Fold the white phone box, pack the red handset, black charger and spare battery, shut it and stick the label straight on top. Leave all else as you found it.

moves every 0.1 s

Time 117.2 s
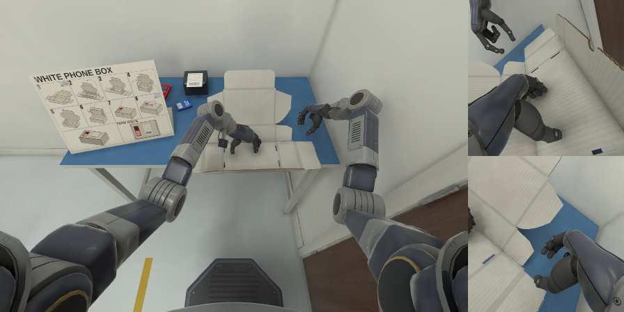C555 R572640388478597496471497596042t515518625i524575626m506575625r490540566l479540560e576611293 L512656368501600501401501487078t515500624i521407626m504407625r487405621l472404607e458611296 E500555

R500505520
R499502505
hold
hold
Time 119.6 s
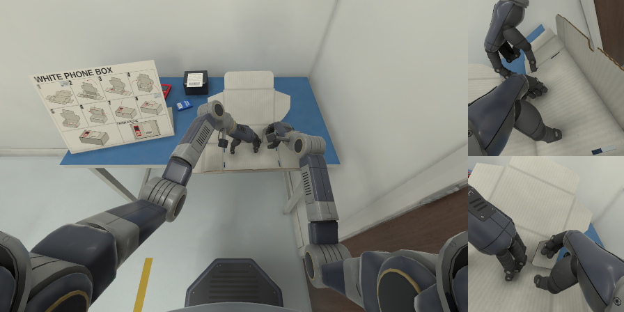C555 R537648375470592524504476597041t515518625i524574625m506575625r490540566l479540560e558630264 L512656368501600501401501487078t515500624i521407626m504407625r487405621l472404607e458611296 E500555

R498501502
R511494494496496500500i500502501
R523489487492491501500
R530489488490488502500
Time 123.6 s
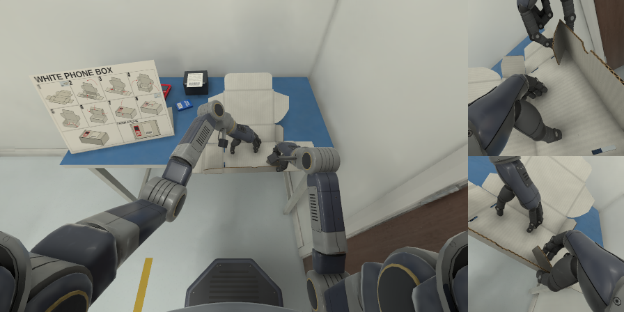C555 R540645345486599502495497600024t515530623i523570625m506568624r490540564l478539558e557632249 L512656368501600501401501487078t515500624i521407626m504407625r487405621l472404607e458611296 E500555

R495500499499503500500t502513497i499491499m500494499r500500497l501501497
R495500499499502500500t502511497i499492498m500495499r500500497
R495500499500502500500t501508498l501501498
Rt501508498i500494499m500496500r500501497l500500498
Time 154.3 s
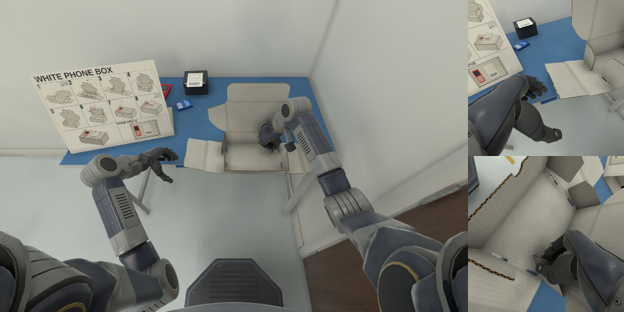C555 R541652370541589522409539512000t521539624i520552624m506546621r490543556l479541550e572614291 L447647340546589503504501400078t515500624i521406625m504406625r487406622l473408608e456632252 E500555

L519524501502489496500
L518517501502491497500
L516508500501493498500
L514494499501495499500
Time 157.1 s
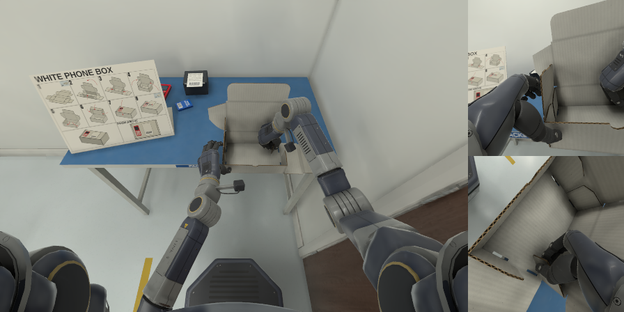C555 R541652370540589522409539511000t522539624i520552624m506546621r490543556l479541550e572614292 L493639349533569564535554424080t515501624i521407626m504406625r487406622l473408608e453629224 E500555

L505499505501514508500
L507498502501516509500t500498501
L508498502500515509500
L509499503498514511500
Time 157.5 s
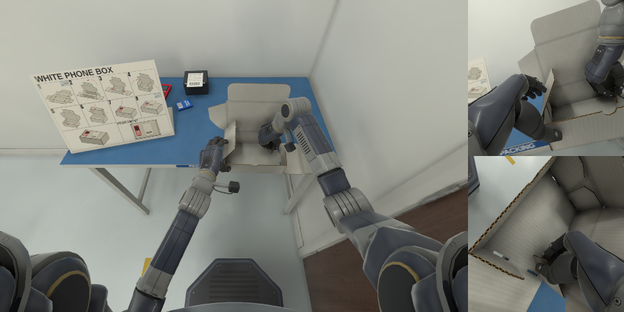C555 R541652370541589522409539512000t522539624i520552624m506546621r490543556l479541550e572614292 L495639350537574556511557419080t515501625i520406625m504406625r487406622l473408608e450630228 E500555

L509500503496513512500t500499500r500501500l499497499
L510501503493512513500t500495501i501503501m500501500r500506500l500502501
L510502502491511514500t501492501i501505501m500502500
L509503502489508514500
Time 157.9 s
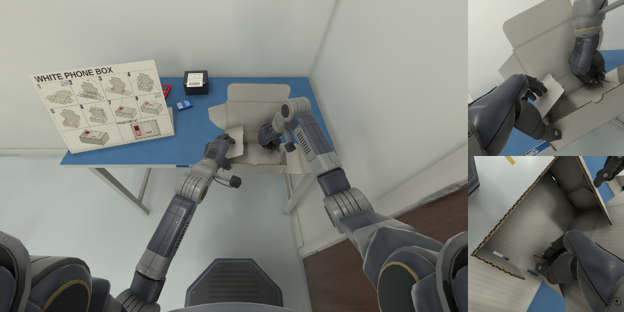C555 R541652370541589522409539512000t522539624i520552624m506546621r490543556l479541550e572614292 L498639351529586542487548413076t515499625i520407626m504407625r487411622l473410609e448632237 E500555

L507505503488506514500
L506506504487504514500
L506506503487503514500m500501500
L501505498490509512500t500495500i500501500
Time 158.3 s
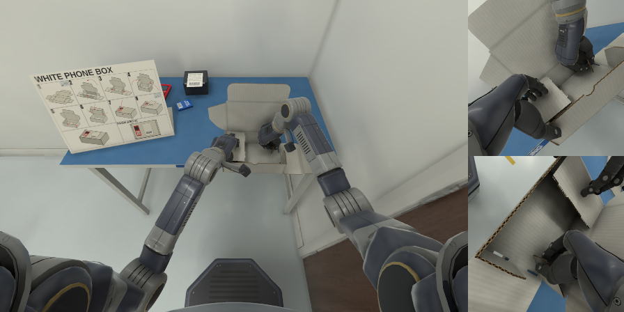C555 R541652370541589522409539512000t522539624i520552624m506546621r490543556l479541550e571614292 L500641351514596525473528408072t515496625i521411626m504408625r487411622l473410609e448632253 E500555

L496503493494516508500r500501500
L495501493497513503500t500498500
L497501496t500501499m500502500r500503500l500501500
L498502498t500503499i500498499m500501500r500494500l499495498
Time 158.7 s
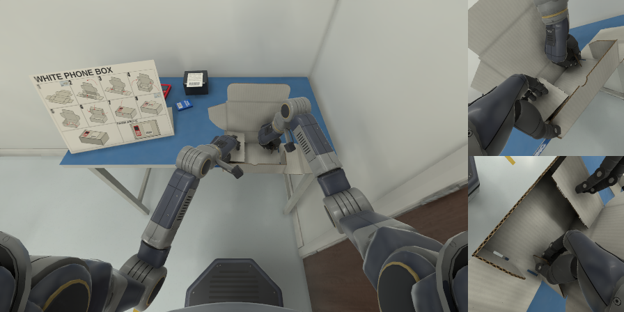C555 R541652370541589522409539511000t522539624i520552624m506546621r490543556l479541550e572614291 L499641349513597520458524412070t515494625i521411626m504407625r487412621l473411609e448631255 E500555

Lt500507499i500495499m500499500
Lr500493500l500495498
L499502499499500501500i500497500r500498500
L497501498499507501500
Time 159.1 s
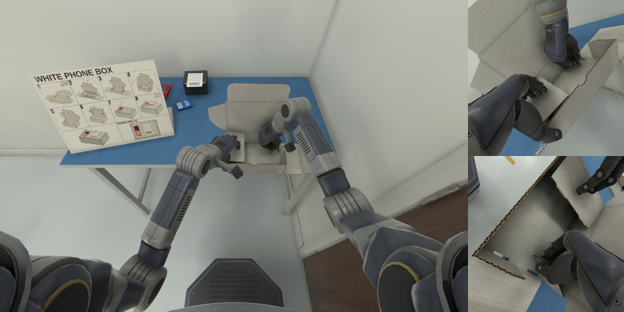C555 R541652370540589522409539511000t522539624i520552624m506546621r490543556l479541550e571614291 L499641349512597520456523413079t515500624i521406625m504405625r487405622l473405607e448631255 E500555

L494501496498516502500m500501501r500501500l500501500
Rt498537479m499491495 L493501498499520501500l499500500
L494502502500521500500t500498500i500502500m500503500r500502500l500501501
L495502505500519499500t500495500m500501500r500502500
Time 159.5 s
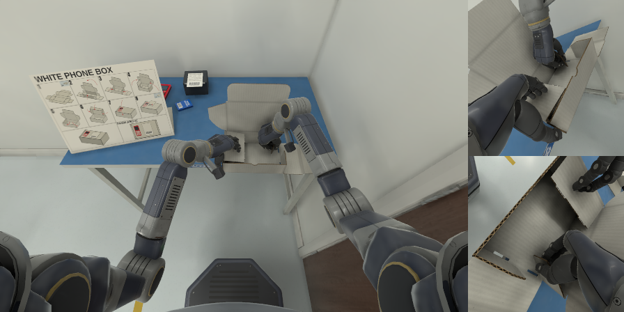C555 R541652370541589521409539512000t521539624i520552624m505546621r490543556l479541550e572614291 L496642349517597515433523430078t515499624i521407625m504405625r487407622l472406607e447631258 E500555

L497502507501518498500t500487501i500506501m500503500r500504500l500503501
L498502507501516497500t500477499i500511500m500506500l500503501
L499501508501515497500t501472498i500515500m500509500r500505500l500504501
L500501508501515497500t502470495i499516499m500510500r500504500
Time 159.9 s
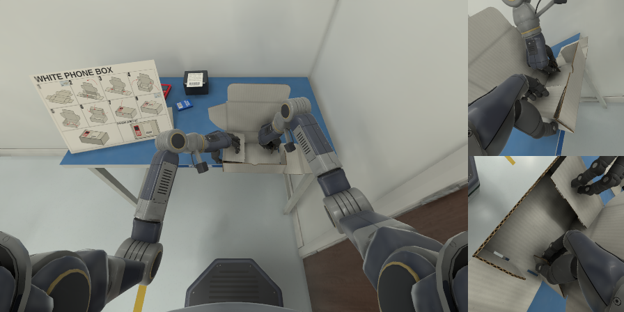C555 R541652370541589521409539512000t521539624i520552624m505546621r490543556l479541550e572614291 L496642352524596512418527449054t514484624i521419626m504411625r487411622l472410609e445629265 E500555

L501501509501514497500t503476496i499510500
L503502510501514497500i500511498m500510499r500503500l500503500
L504503512501514498500t502484496i500507498m500508499r500508500l500506500
L506504515500515500500t502489498i500503499m500505500r500507500
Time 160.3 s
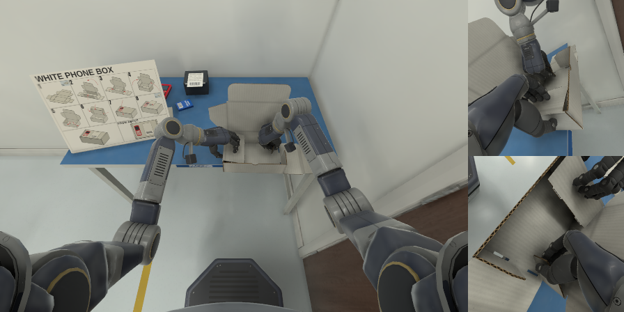C555 R541652370541589521409539512000t521539624i520552624m505546621r490543556l479541550e572614292 L496643356529595508411530465040t515480624i521428625m504421624r487415622l473414609e443626275 E500555

L507506517500516502500t501497499i500497500l500505500
L507508516499514505500t500503500i500493501m500500501r500502500
L506511514499511508500t499501500i500498501m500499501r500502500l500504500
L505515508499506512500t500494500i500503501m500500501r500508500l500508500
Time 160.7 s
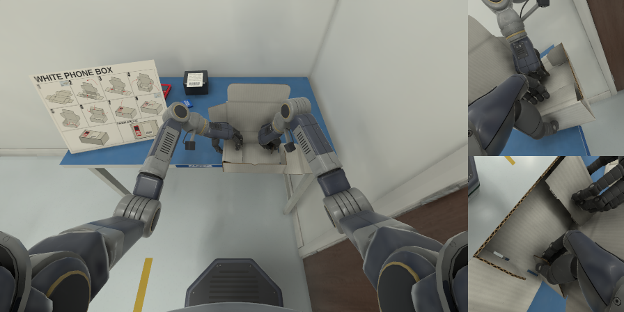C555 R541652370541589521409539512000t521539624i520552624m505546621r490543556l479541550e572614291 L497645362524597501404524485048t516485624i521424625m504421625r487421622l472419609e442618288 E500555

L503517502499501517500t500490500i500506500m500502500
L501516500500498519500
L501514500500498518500t501491499r500501500l500502500
L500509500500498511500t501490498i500503499m500503499r500501500l500502500
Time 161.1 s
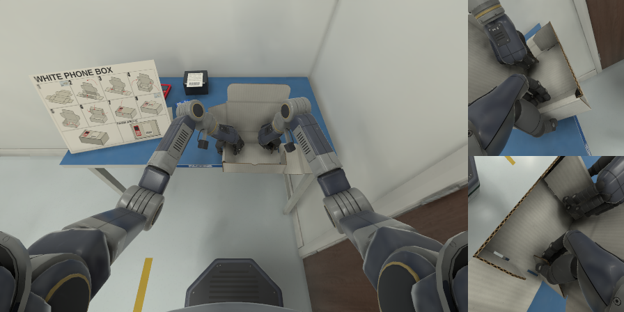C555 R541652370541589521409539512000t521539624i520552624m505546621r490543556l479541550e572614291 L496652363497600500401497485039t515480624i521429625m504423625r487426622l472426609e444615292 E500555

L498504499500498503500t501490498i500504499r500502500l500503500
L497502499500498498500t501490498i500504499m500503499
L497501500500497496500t502490499i500505500m500502500r500503499
L497500500500497495500t502490498i500505499m500503500r500504499l500501500
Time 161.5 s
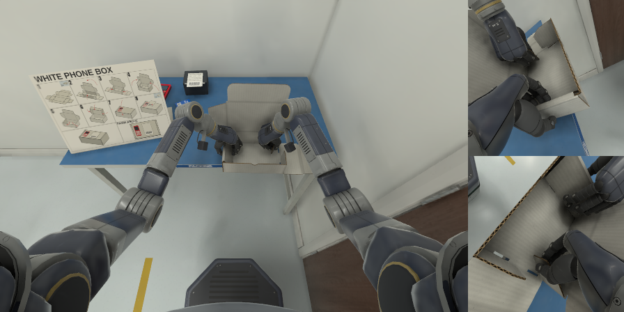C555 R541652370541589521409539512000t521539624i520552624m505546621r490543556l479541550e572614291 L495652362500600500402500481031t515475623i521432625m504426624r487427621l472429609e443616291 E500555

L497499499501497494500t502490498i500505499m500503500l500502500
L496500499501497492500t502488498i500506499m500504500l500503500
L496500499500497491500t502488498r500504499l500501500
L497499500500499493500t502487497i499505499m500503499l500502500
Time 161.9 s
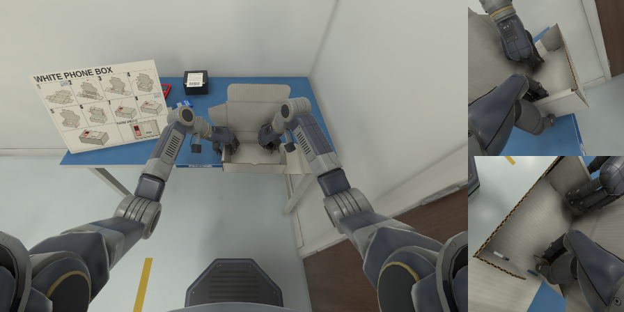C555 R541652370541589521409539512000t521539624i520552624m505546621r490543556l479541550e572614291 L494652362511599501403511478023t515471623i521436624m504430624r487429621l472428609e442618288 E500555

L497499500500501494500t503486497i499506499m500503500r501504499
L497499500501503495500t503485496i499507498m500504499
L498499500501505496500t503484496i500508498r501505499l500504500
L498500500501507497500t503483495i500511497m500505499
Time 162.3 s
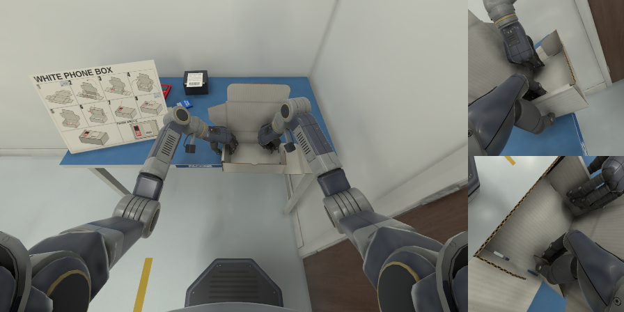C555 R541652370541589521409539511000t521539624i520552624m505546621r490543556l479541550e571614291 L493652362518598501403518485020t516469623i521436625m504432624r488430621l472429609e442618288 E500555

L498500499501508497500t502482495i500512497
L499499499502508498500t502482494i499513496m500506499r500504499l501504500
Rt497537479i499482491m500492495 L499499499502509499500t501481493i499515495m500506498r500504499
L499500499501506499500t501479493i499517495m500507498l501503500
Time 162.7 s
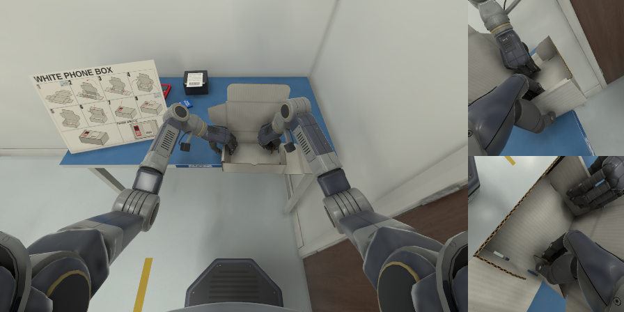C555 R541652370541589521409539511000t521539624i520552624m505545621r490543556l479541550e571614291 L493652362520598501402520497018t517468623i520435625m504433624r488432620l473433609e442616291 E500555

Lt500478492i500518494r500503500
hold
Lt500476490i500520493m501508497r500503500l500502500
Lt500475490r500504500
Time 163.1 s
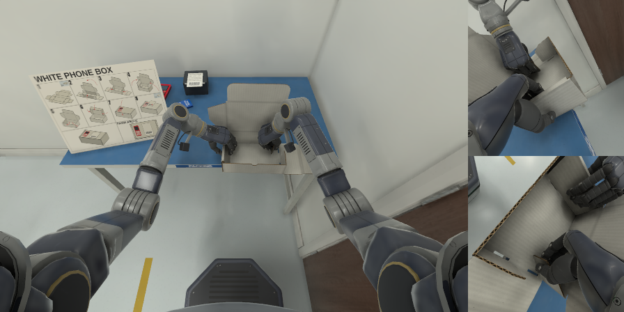C555 R541652370541589521409539512000t522539624i521552624m504545620r490543556l479541550e572614291 L493652362521598501402521499016t517467623i520436625m504435624r488434621l473434609e441615291 E500555

Lt500474489
L500499499t500472489i500519493m500507498r500504499l500502500
Lt500471488i500519493r500504499
Lt500470487i500520492m500507498r500504499l500502499
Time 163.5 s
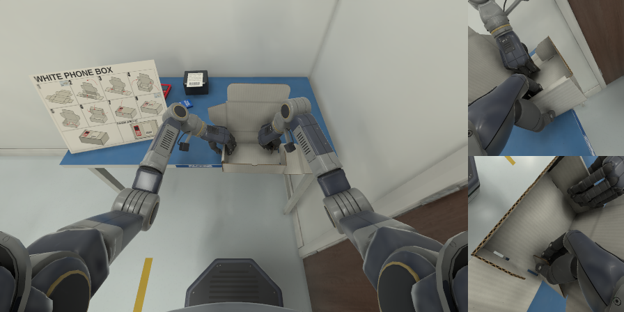C555 R541652370541589521409539512000t522539624i521552624m504545620r490543556l479541550e572614291 L493652362520598501402520498011t517465623i520440625m504438623r488437620l473436609e441615291 E500555

Lt500469486i499520492m500507498l500502499
Rm500494496 Lt500469485i499519492r500503500l500502500
Lt501469485i499517493m500505499
Lt502468484i501519492r500502500
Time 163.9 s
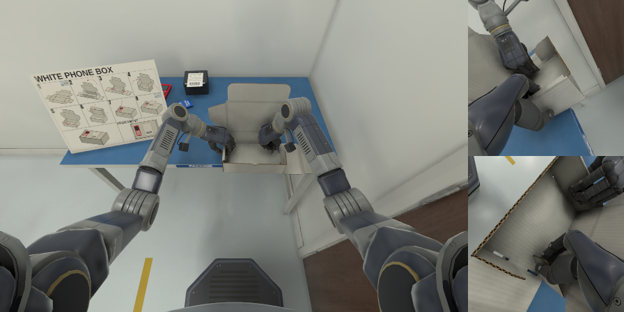C555 R541652370541589521409539512000t522538624i522552624m507546621r490543556l479541550e572614291 L492652362520598500402520498004t516462623i518444624m504442623r488440620l473438609e442616291 E500555

Rm499494497 Lt502468483m501506498r500502500l500502500
Lr500503499
Lt504467483
hold
Rt499533483i498484492
R500507496t497516494i499493497m499498499 Li503519491l500502499
R500506496t500499500i500501500m500501500 L503499501
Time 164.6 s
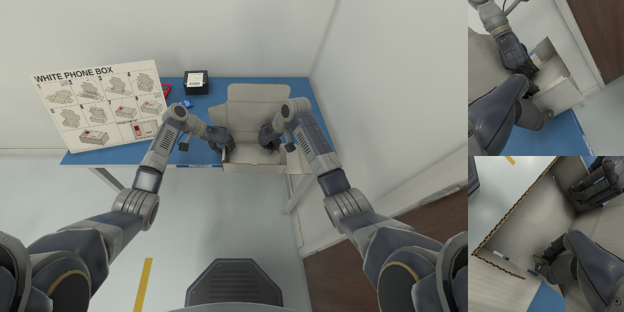C555 R541652370541589522409539512000t523538624i521551624m507546621r490543556l479541550e572614291 L492652362520598500402520499004t515463623i517445624m505443623r487441620l473439609e442615291 E500555

R500505496t500498500i501502500m501502500 L503500501
R500503496t500501500i501501500m501501500 Li499517492l499501500
R500499497t500500499i500502500m501502500
R500497498t500499499i500503500m500502500
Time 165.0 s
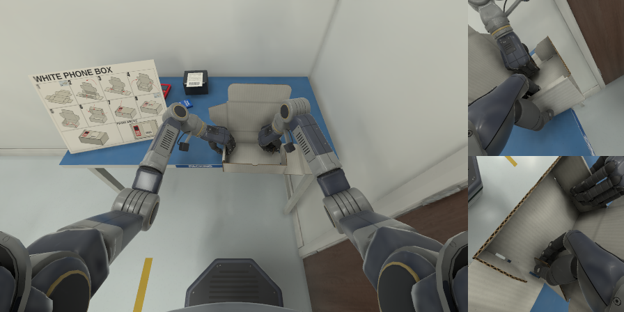C555 R541653368541589519409540511001t522535625i522553624m507548621r490543556l478541550e571614291 L492652362520598500402520499004t515462623i518444624m505443623r487441620l473438609e441615291 E500555

R500497498t497493500i500512501m502513502r500498503l501499503 L501500500i503519491l500502500
R500497498t494491500i501513501m501514503r500497504l500499503
R500498499t494494500i502508501m501512503r500498507l501498506 Lt504469484i503521491m500506497l500502500
Rt496498500m499506502r500499505l500499504e493502500 Lt502469484i499519491l500503499
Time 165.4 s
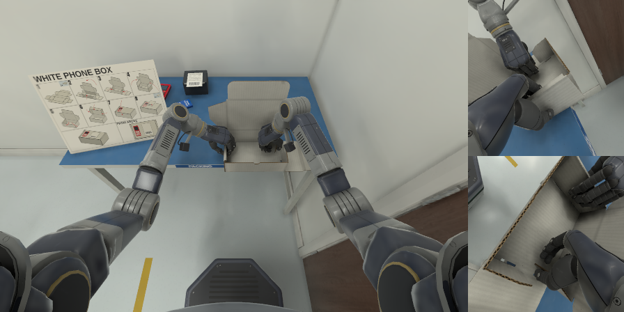C555 R541652368542589518409540511021t518527624i523565625m509561623r490541560l479540554e571614291 L493652362521598501402521499004t516461623i520443625m505442623r487441620l472439609e441615291 E500555

Rt498501500e488504499
Rt499499500i500502500m498504501r500500502l500500502 Lt503470484i502521490
R499498499r500500502e494501500 L499501499i503522489l501501500
R500493498t499498500m499503501r500500502l500500502 Li502522490m500507496
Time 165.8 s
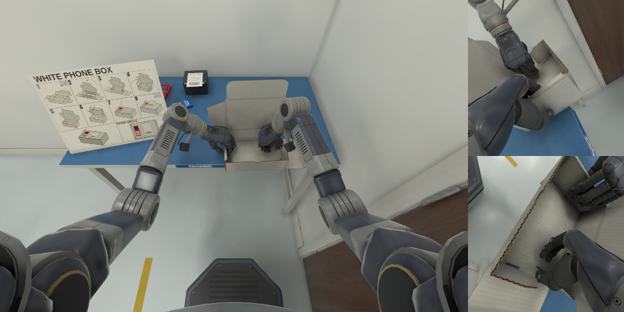C555 R541652368542589518409540511024t516527624i524566625m507565625r490540564l479539557e568616290 L493652362521598501402521499003t515461623i520443625m504442623r487442620l472441609e441615291 E500555

R500478497r500500502l500500502 Lt501470484i497519491
R500466497e507490510 L500501498
R499462497 Lt502471485i500521490l501502500
R497464495501502502500t500501500 L500501500i504523489
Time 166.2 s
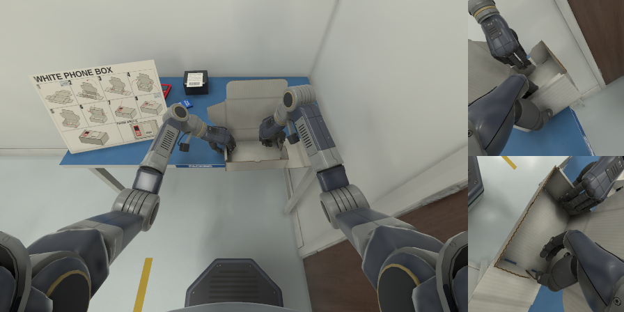C555 R541640367542589519409540511027t515525624i524567625m506567625r490540566l478539559e569613294 L493652362521598501402521499003t514461622i518442625m503442623r487442620l472441609e441615291 E500555

R490469490502505506500
R483475484504509510500 L498502499i498519491l500502499
R475482480506512513500 L494502501500501500500i499520491
R471486477507514515500 L490502503
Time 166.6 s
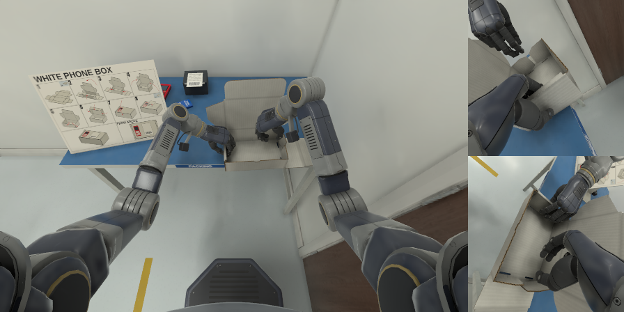C555 R535629362533592519407529522026t515526624i524567625m506567625r490540566l478539559e568616290 L492652362521598501402521499003t516461623i525443625m504442623r487442620l473441609e441615291 E500555

R470488476508514517500 L488501504t500471485i492516493l499501500
R470490476508514517500 L488501505500501500500i490513494
R470495477508515517500 L488502505i492515493l500502500
R470501478508515517500 L488501506t503470485i497523490m501510496r501503499l501503499
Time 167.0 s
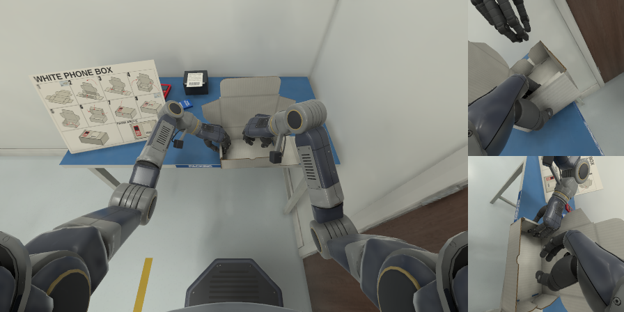C555 R521624352514596526410501544026t515526624i524567625m506567625r490540566l478539559e563625276 L488653365520598500402520500003t515460622i522441625m503441623r487441620l472441609e440613294 E500555

R471507478508514517500 L488501505500501500500t503472487i498526489
R471513478508514517500 L488501505
R470517478508515517500 L488501505i499527487l501501500
R471519480508515516500 L488501505500501500500
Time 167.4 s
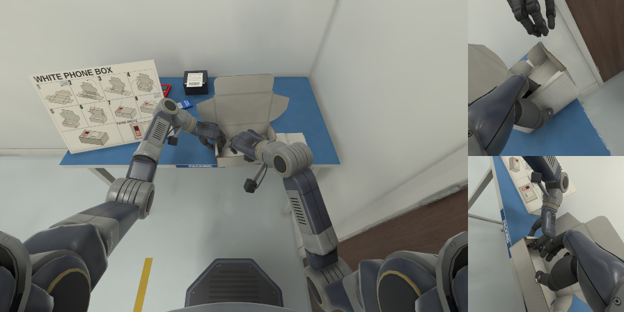C555 R508628343496593536426473561026t515526624i524567625m506567625r490540566l478539559e557632251 L483652367521598500402521501003t516459623i522441626m503442623r488442620l473442609e439610296 E500555

R472521484508515516500 L488501505t502472485i497526488
R473523489508514516500 L490501504
R475523494508513515500 L494501502
R478522498507512514500
